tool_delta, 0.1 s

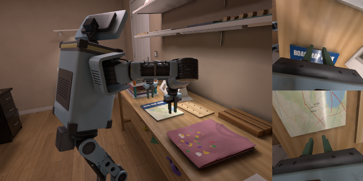R 213 475 950, 0 100 -2, 93 0 38, 30. L 90 474 1250, -1 100 2, 93 0 36, 30. Base. Camera 535, -2 31 95, 100 7 0

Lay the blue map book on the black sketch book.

R495500508500500500500 L496500509500500500500 B500500500
